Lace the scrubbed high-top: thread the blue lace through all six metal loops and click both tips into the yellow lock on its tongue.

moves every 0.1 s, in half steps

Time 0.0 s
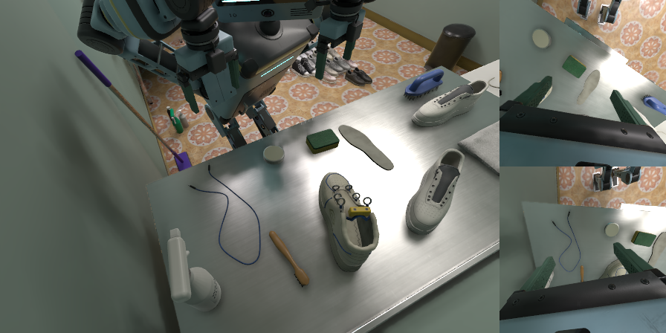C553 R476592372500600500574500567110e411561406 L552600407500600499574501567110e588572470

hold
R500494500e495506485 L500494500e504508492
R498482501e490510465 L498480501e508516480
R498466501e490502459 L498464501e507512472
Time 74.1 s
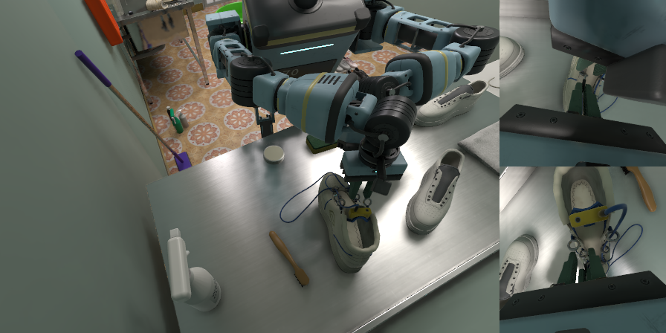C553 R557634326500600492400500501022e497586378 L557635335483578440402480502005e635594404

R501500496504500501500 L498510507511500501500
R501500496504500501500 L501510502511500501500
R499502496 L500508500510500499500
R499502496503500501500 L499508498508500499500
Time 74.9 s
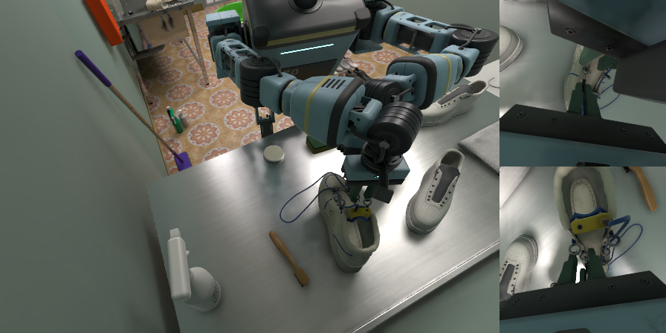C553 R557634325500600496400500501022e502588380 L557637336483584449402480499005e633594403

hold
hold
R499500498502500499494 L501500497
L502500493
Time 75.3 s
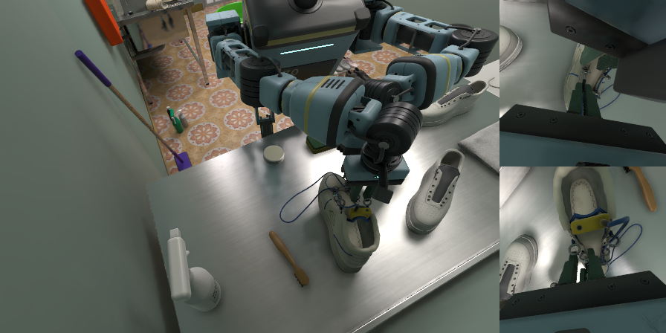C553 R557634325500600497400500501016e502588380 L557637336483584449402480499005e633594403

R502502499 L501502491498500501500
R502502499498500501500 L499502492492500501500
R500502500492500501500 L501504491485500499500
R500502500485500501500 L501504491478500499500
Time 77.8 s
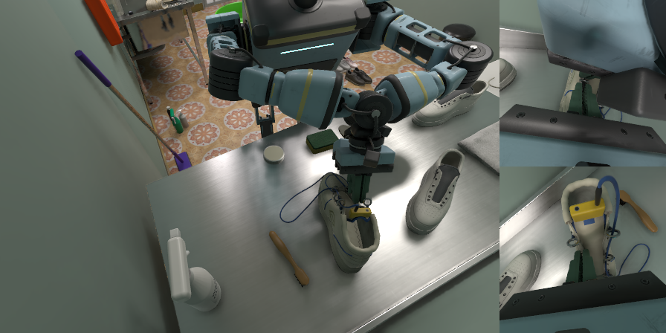C553 R557637324499587451400500501002e486581377 L557639331482544412402482510005e638605406

hold
hold
hold
L501500497498500501510
hold
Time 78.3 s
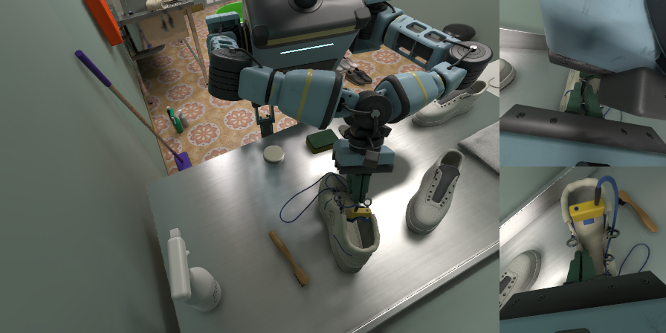C553 R557637324499587451400500501002e486581377 L557639330482544412402482511015e638605406

hold
L500500500
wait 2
R499500498493504498500 L499496504497500499500
R499494496479510495500 L500488513493500498500
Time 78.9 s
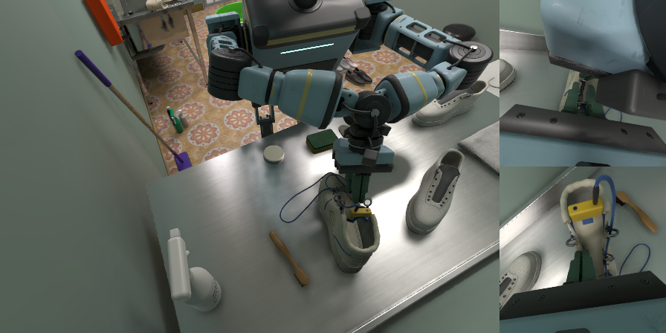C553 R557637324499585447400501503002e485580377 L557638331483542411402483511015e639606406

R496490495473516488500e493480505 L500484519492500501500
R497488497473522484500 L498486524492500501500
R494488496478526480500 L498492526492500501500
R490492495484526478500 L499498522492500501500
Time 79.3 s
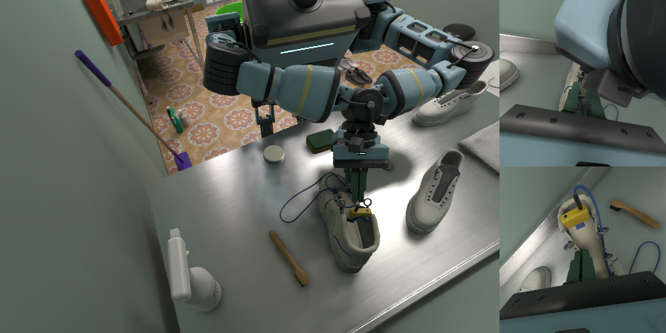C553 R555635323499574433403516519002e484577378 L557636336482537409402483512015e640606407

R487490492484524478500 L501500515492500501500
R486488490484522478500 L499502509491500499500
R487486492488516483500 L501502502491500499500
R489486491490510491500 L499500496494500500500
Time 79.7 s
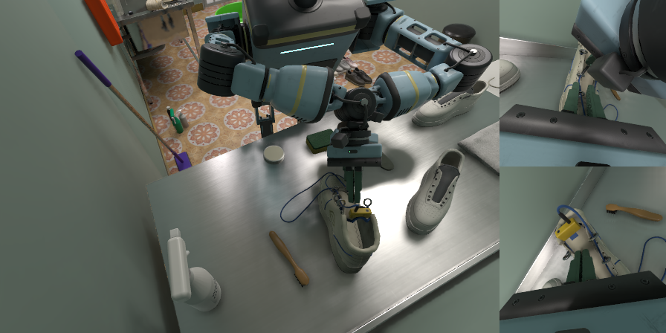C553 R553632321498567426410532530002e481577378 L557636338483531406402484513015e641608407

R491482493493504498500 L501496491496500499500
R492480496497498503500 L502494487496500499500
R498478501500492506500 L502490482
R506478504502490512500 L504488480498500501500
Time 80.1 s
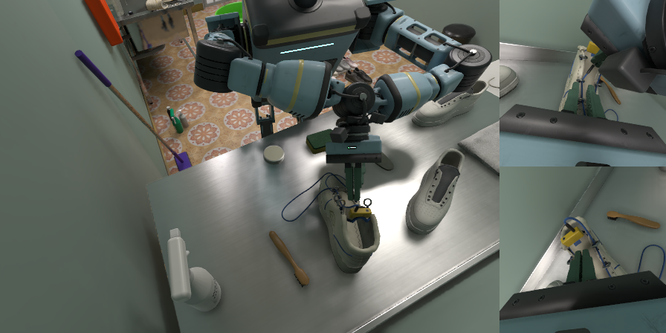C553 R551627320499565424408530527002e479575378 L557634335483528406402484513015e641608407

R510480505506486517500 L505484479
R517484505509482520500 L507482478
R520488502513480519500 L505480477
R522494501515478520500 L502480480
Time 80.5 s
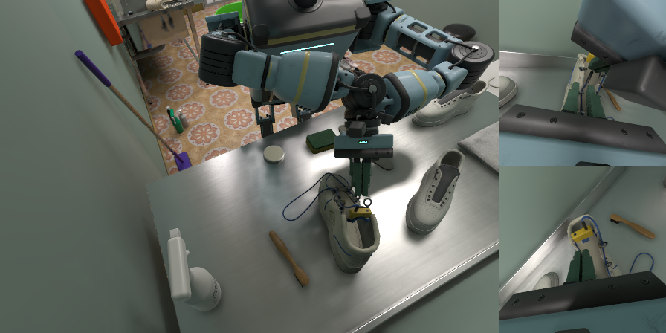C553 R555624321499571429402514516002e482573380 L559630330483528406402484513015e641606407

R520498502516476522500 L502482482
R518502502515476520500 L502486487502500499500
R513502502512482515500 L499490492
R506500500 L499494496
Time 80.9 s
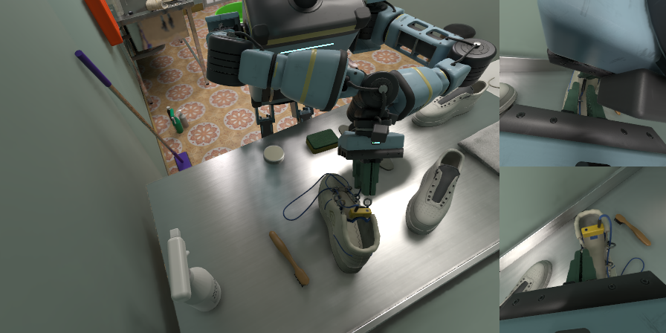C553 R559624322499577437400500501002e486573380 L559627327483529406402484513015e640604407

hold
L500500500
hold
L500502500500500500485
hold
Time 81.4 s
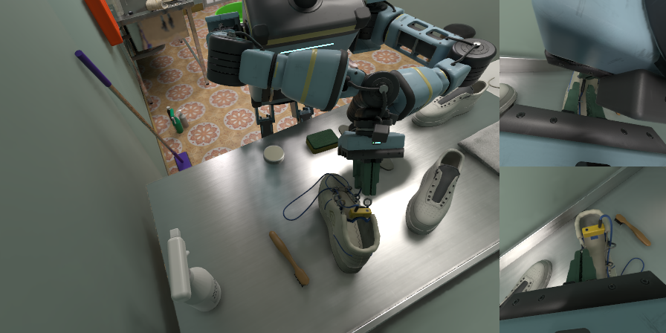C553 R559624322499577436400500501002e486573380 L559627327483529406402484513007e640604406

L500500500
hold
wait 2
R500500500500500500520
hold
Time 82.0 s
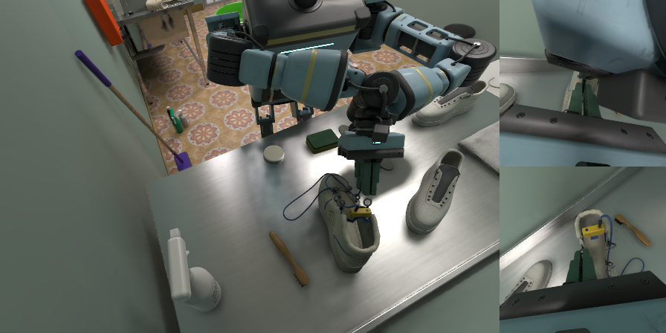C553 R559624322499577436400500501010e486573380 L559627327483529406402484513005e640604406

hold
hold
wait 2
R499500498 L500502500
R501500496503500501500 L501506497503500501500
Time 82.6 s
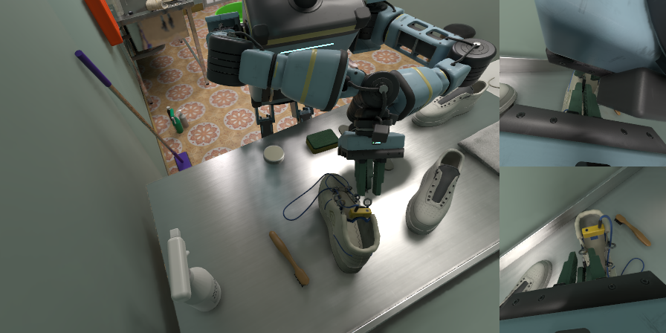C553 R559624321499577437400500501022e486573380 L559628327483529406402484513005e640604406

R502500493 L501512496504500501500
R502498493500500500500e505496502 L501514496
R500496494e503494503 L499514498502500499500
R500496494497500499500 L499512496502500499500
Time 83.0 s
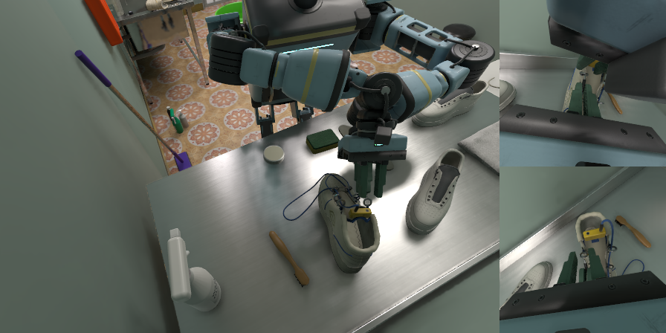C553 R559624320499578437400500501022e487573380 L559631326483531407402484513005e640605406

R500498494 L498512494502500499500
R498496494498500501500 L500512494504500501500
R499498496498500501500 L501510496
hold
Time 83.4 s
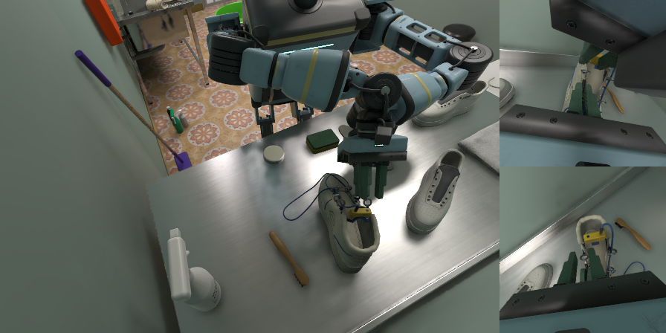C553 R559623319499577436400500502022e487573380 L559633325483533407402483512005e639606406

hold
hold
R501502497498500501494 L501498497498500501500
R501504496 L502498495496500499500
R501506496498500501500 L502498493496500499500
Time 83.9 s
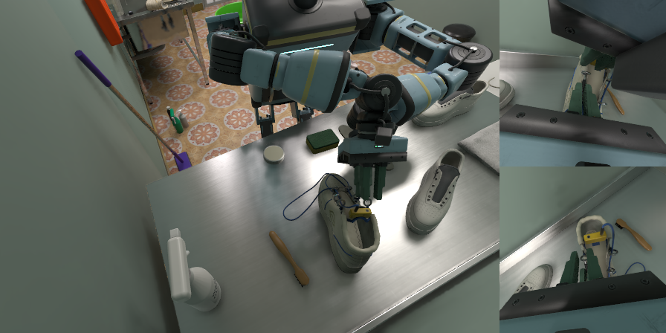C553 R559624318499576435400500502016e488573380 L559632324483531407402484513005e639606406

R500506494496500499500 L499496492494500500500
R500508494496500499500 L499494490492500501500
R498508494496500499500 L499494492489500499500e497502499
R501508496494500500500 L499494492487502500500
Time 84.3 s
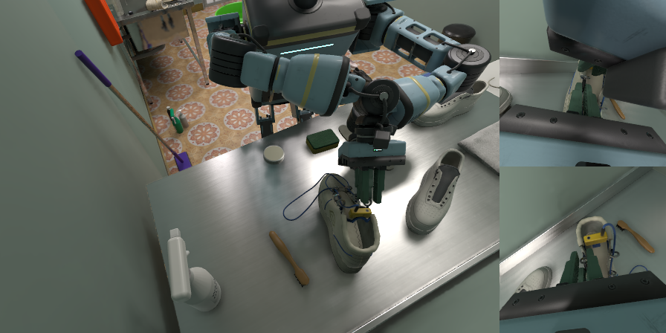C553 R559625317499573432400500501016e487574380 L559631323483525405402485514005e638607406

R500506494494500500500 L499494492489502499500
R501506496494500500500 L501496491490500501500
R499504496 L500496494492500501500
R499504498498500501500 L499498498496500499500
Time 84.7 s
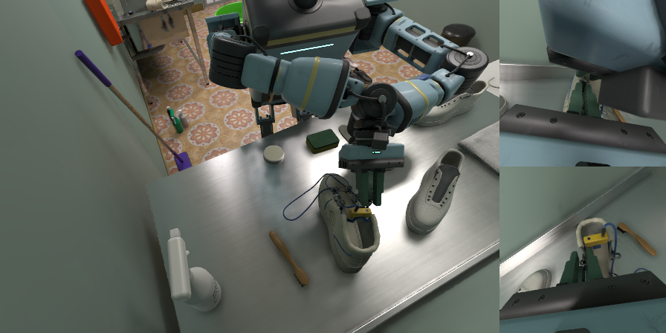C553 R559627316499571429400500502016e488575380 L559630321482518403402486516005e638609406

hold
hold
hold
R500498500500500500484
hold
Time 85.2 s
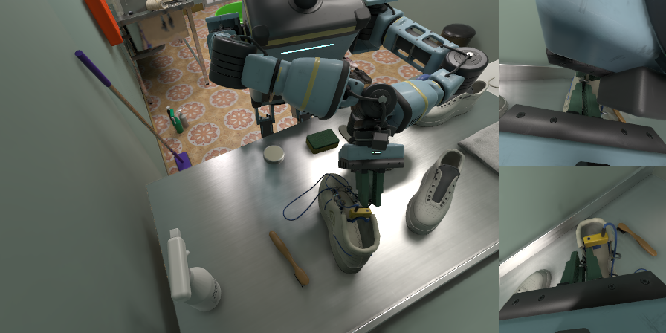C553 R559627316499571429400500502008e488575380 L559630321482518403402486515005e638609406

hold
hold
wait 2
L500500500500500500510
hold
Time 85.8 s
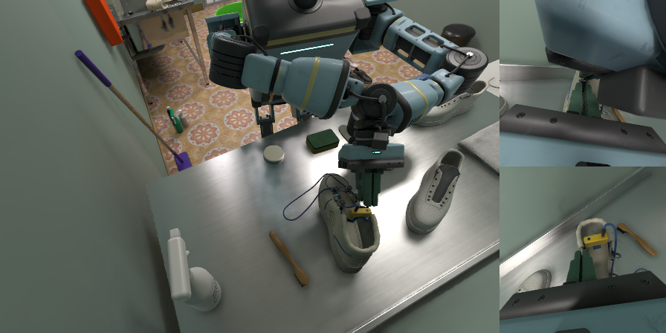C553 R559627316499571429400500502002e488575380 L559630321482518403402486516006e638609406

hold
hold
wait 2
R500500500491500499500 L501500502496500499500
R500496500475500500500 L499500504487500500500
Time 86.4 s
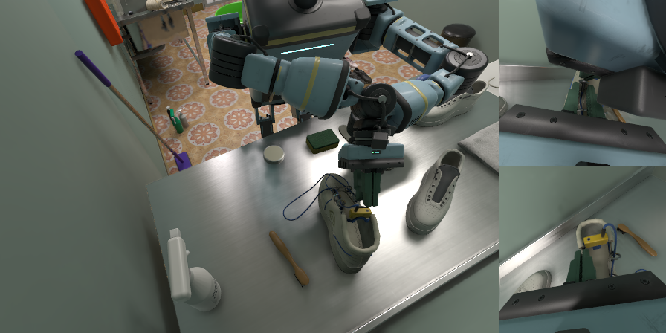C553 R559626316499569427400500502002e487575380 L559630321482517403402486516015e638610406

R499490498465500502500 L500500506484500501500
R501482496462500500500 L501494508484500501500
R502478493470500500500e509486507 L500490506487500500500
R501476489483500500500 L501486502491500499500
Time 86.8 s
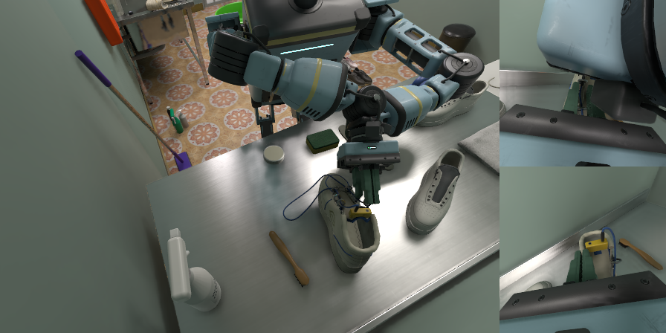C553 R559623315499548412400500502002e489572381 L559629323482506402402487517015e639614406

R500474487496500501500 L500480500498500501500
R500476487509500501500 L499476496509500501500
R498474488519500500500 L497470492515500499500
R497472491527500499500 L495468491519500500500
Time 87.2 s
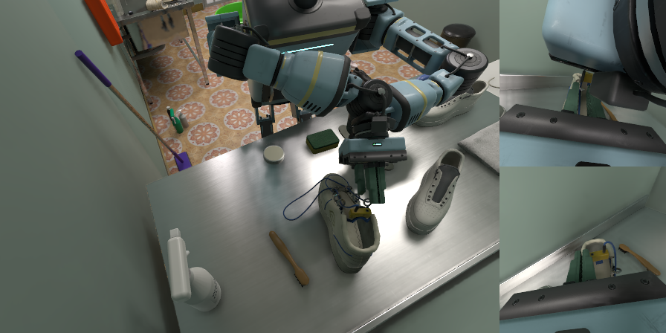C553 R559617312498552415400500502002e488570382 L559624322482510402402487517015e639609406

R497474492532500500500 L494468489523500500500
R496476495535500498500 L495466487525500500500
R495480498535500498500 L495468485525500498500
R495482498534500499500 L497470484523500498500
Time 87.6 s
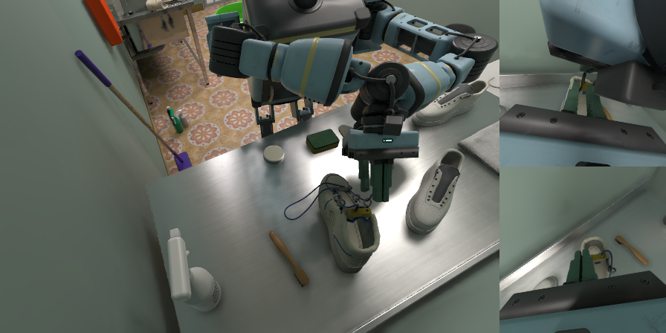C553 R558612311499572431400500502002e489570382 L557617319482527405402484514015e637598405

R496486499530500500500 L497472484519500500500
R498490501523500500500 L500478487515500501500
R498492501515500501500 L499486492511500501500
hold
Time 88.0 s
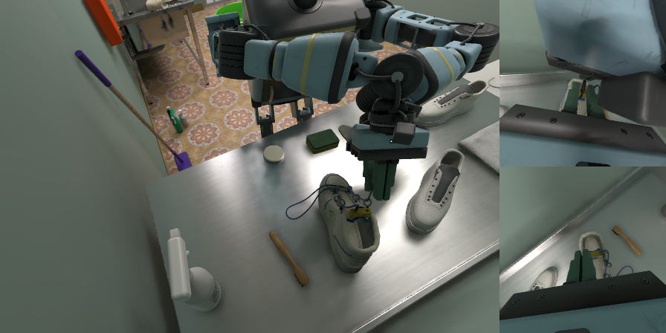C553 R557609311499584445400500501002e493572382 L557612316482538409402483512015e634591404

hold
hold
hold
hold
R500500500502500499500 L502500499500500500485
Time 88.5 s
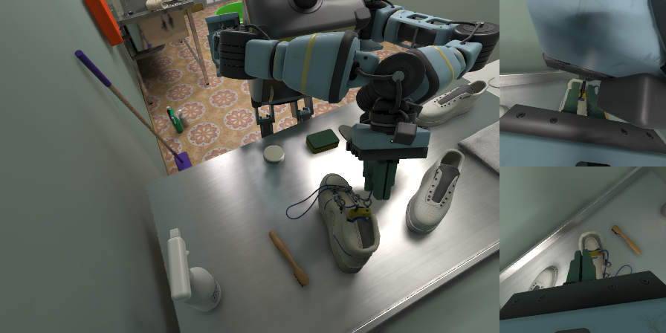C553 R557609311499584446400500501002e493572382 L557612316482538409402483512015e634591404

hold
hold
hold
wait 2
R498500501500500500514
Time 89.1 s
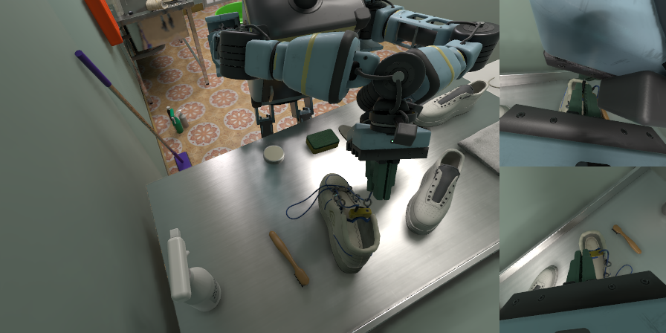C553 R557609311500584446400500501002e493572382 L557612316482538409402483512005e634591404

hold
hold
L498500501
hold
hold
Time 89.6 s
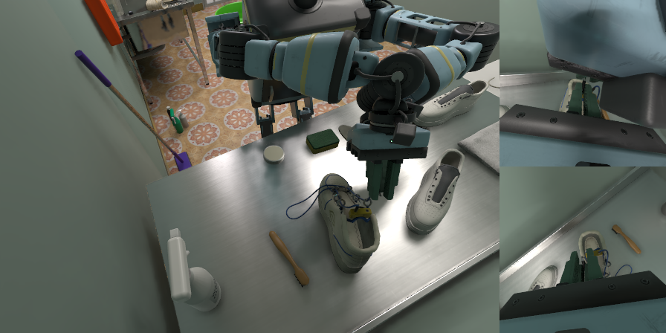C553 R557609311500584446400500501016e493572382 L557612316482538409402483512005e634591404

R492492496
R478476493
R451474487500502500500e464482500
R420490483e430484495
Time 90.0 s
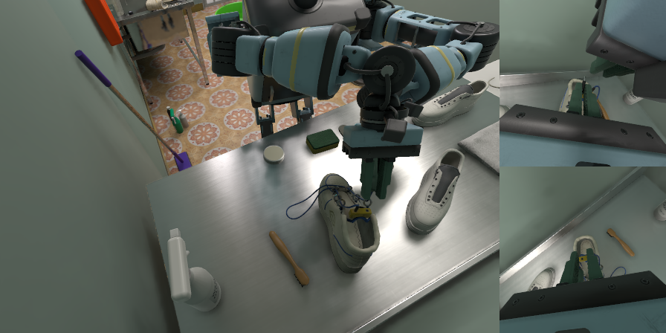C553 R549605309499584446400500502016e489570382 L557612316482538409402483512005e634591404

R402508481e406496492 L500500500504494511500
R398514480e407502494 L497498499509484531500
R396514481e411506499 L499498498515472554500e489524493
R397514485503500501500e416508502 L501494497519462572500
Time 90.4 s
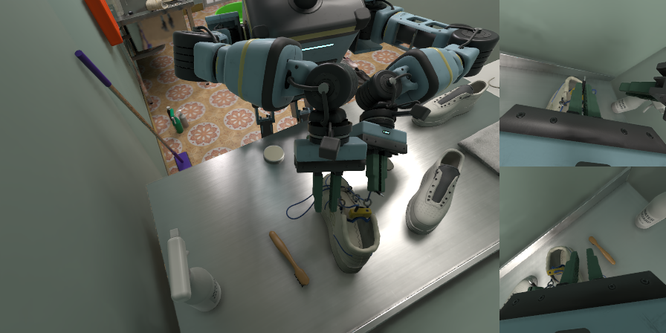C553 R527608305499584446400500502016e469570381 L557611316484541410411454495005e633594403

R407532494513500500500e429516501 L499494498519456580500
R423562510532500500500e453528497 L497496499520454582500
R441574520540500499500 L499498496520452582500
R462564524536500500500 L498500494518452583500
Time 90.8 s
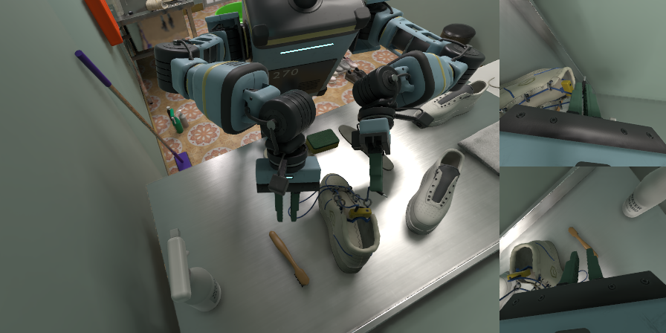C553 R511621307500594466400500502016e457575380 L557610315488546412463416461005e629603401

R479542518525500500500 L498500494516450583500
R493518509 L498502494515450580500
R499502503503502501500 L497502492515448580500e468534492
R500498500 L497504492513446580500e463532492
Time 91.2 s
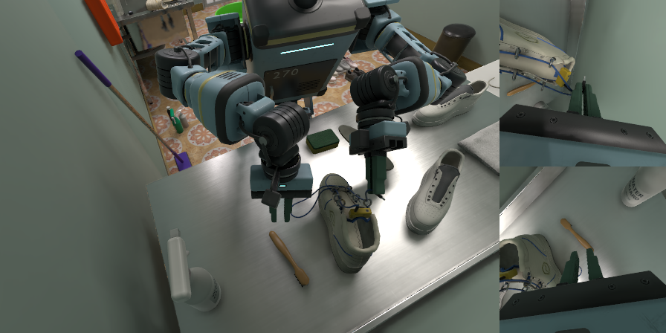C553 R509624309499597474400500502016e457578379 L556610314492550414534420450005e622612399

R502500499500500500500 L497506491512444578500e459534493
L495508491512444578500
L494508489510444579500
L496510489508442578500
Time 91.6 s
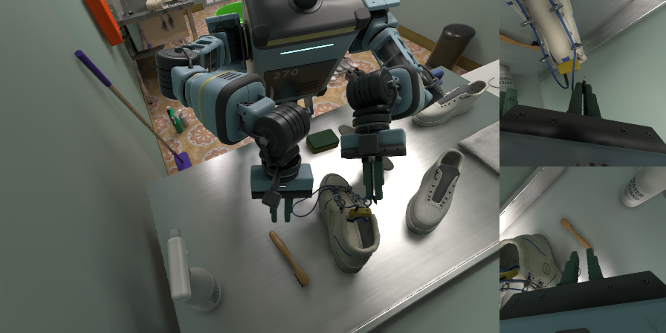C553 R510625309500597474400500502016e457578379 L555612312496555416589463472005e613620398

L496510489507446569500
L495508491505456557500
L496504495504470537500
L499502498501486516500
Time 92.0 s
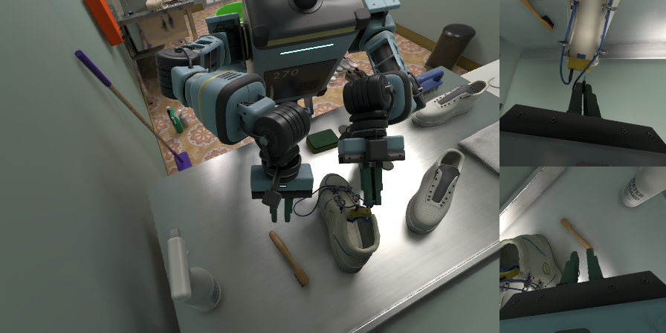C553 R510625309500597474400500502016e457578379 L554614310499558418600499499005e604624398

hold
R500500500
hold
L498502501
L498506501497500499500
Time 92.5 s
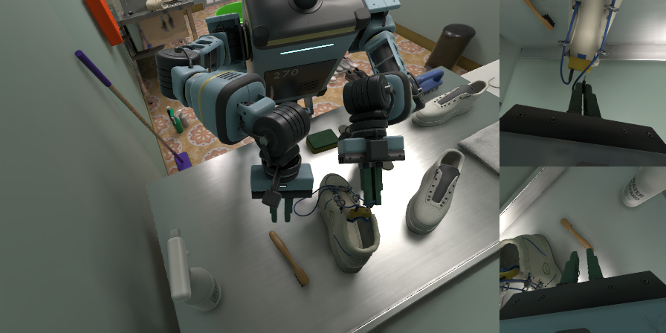C553 R510625309500597474400500502016e457578379 L554614310499557418600500499005e604625398

L498508501
L500508500
L500508500
L500510500
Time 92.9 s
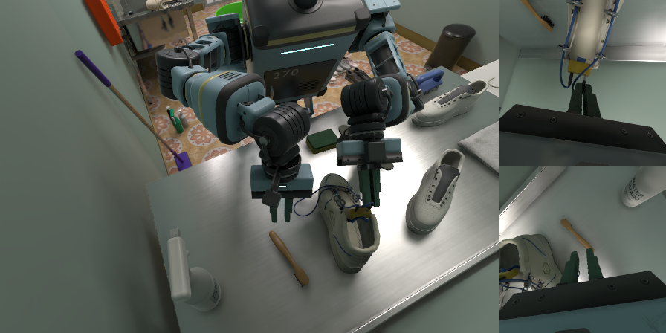C553 R510625309500597474400500502016e457578379 L554616310500556417600499499005e604626398

L500512500
L500514500
L500516500
L502520499
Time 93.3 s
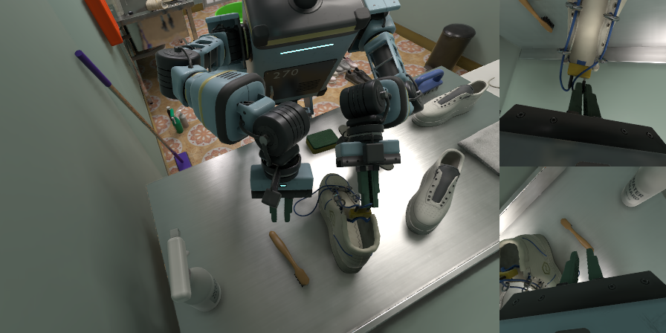C553 R509624309500596474400500502016e457578379 L554617310499555417600499499005e604628399

L502522499
L502526499e505504502
L500522500
L499500498500500500500
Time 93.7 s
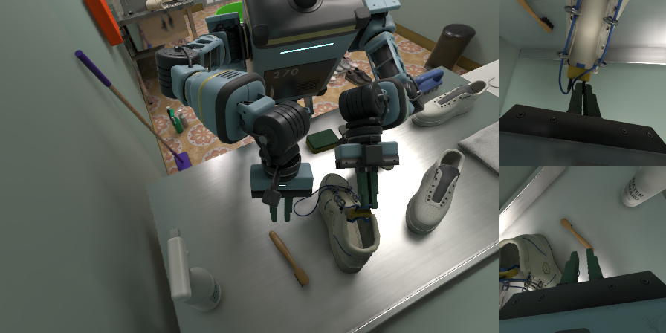C553 R510624309500596474400500502016e457578379 L554618310499554416600500499005e605628399

L499500498504500501500
hold
L500500500
hold
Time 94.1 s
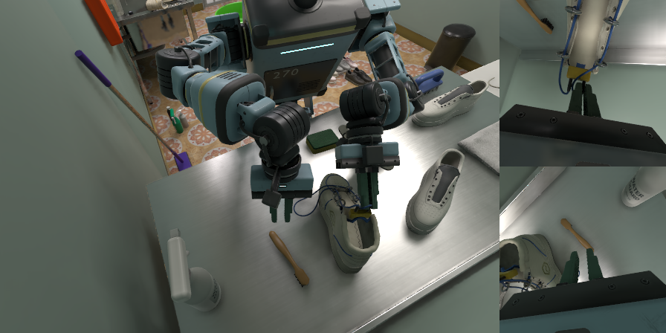C553 R510625309500597474400500502016e457578379 L554618310499556417600500499005e605628399

hold
L500500500502500499500
L500498500
hold
hold
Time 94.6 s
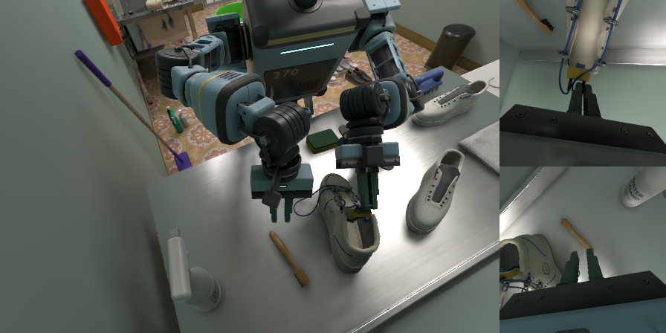C553 R510625309500597474400500502016e457578379 L554618310499557418600500499005e605627399

L500498500500500500513
hold
hold
hold
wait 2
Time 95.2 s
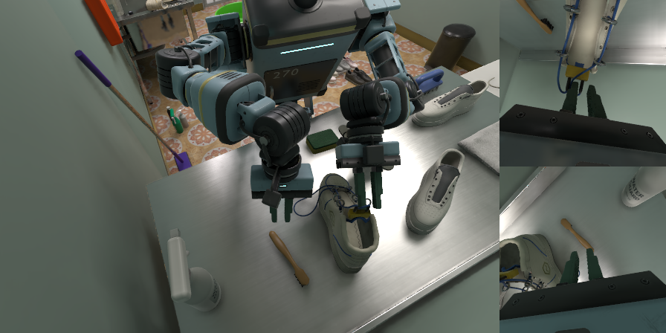C553 R510624309500596474400500502016e457578379 L554618310499557418600500499018e605627399

L499498504
L500492513
L501484521
L500478530
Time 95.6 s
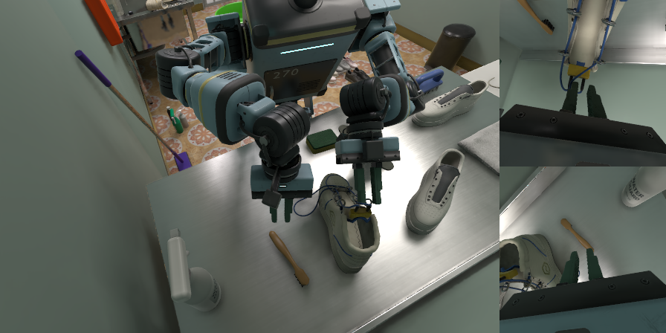C553 R510625309500597474400500502016e457578379 L554616313499557418600500499018e605627399

L500478532
L500482525
L501490515
L500496506
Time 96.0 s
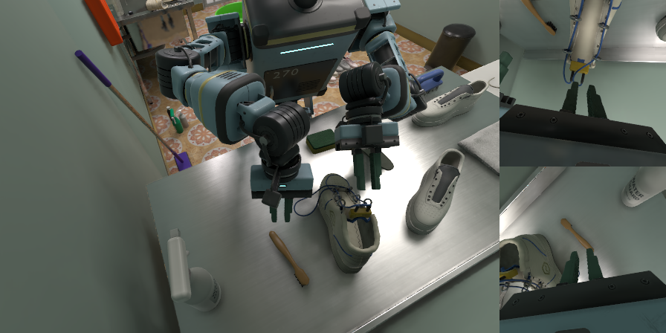C553 R510624309500596474400500502016e457578379 L554612318499557418600499499018e606627399

hold
hold
R499490504500500500540 L504482511500500500540
R500480506500500500540 L511460526500500500540
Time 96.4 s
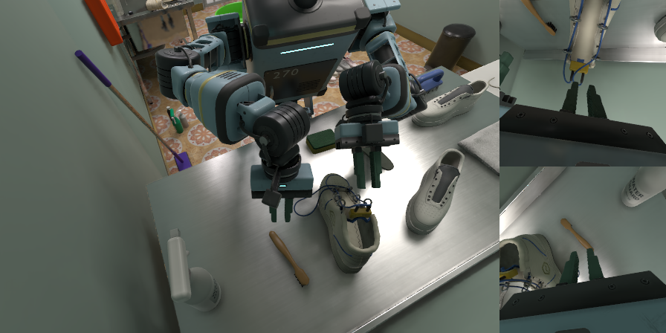C553 R509624309500597474400500502024e457578379 L555611319499557418600499499020e607627399

R500466513500500500540 L516438541498500501540
R499462515500500500540 L518430547500500500540
R500466513500500500527 L518436540500500500531
R501474510 L512452530
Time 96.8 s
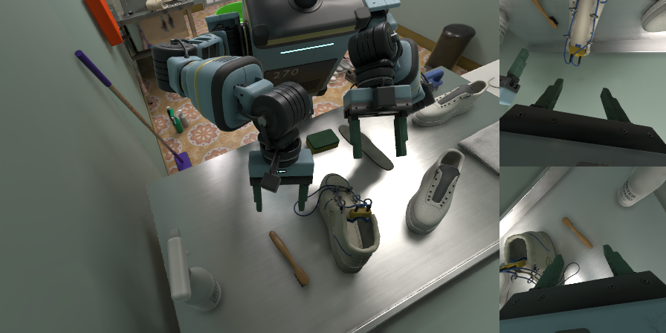C553 R509616312500596474400500502080e456575380 L558597329499556417600500499078e609621398

L508476516
R501496502
hold
L499500498
